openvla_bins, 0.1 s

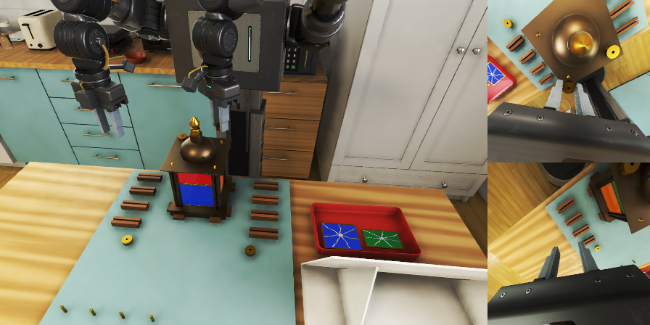R -321 -80 696, -1 78 63, 91 27 -33, 36. L -60 -98 724, 0 78 63, -62 -50 61, 23. Base. Camera 610, 1 -78 -63

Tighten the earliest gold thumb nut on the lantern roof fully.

128 128 128 128 127 127 83 128 128 128 128 128 128 0 128 128 128
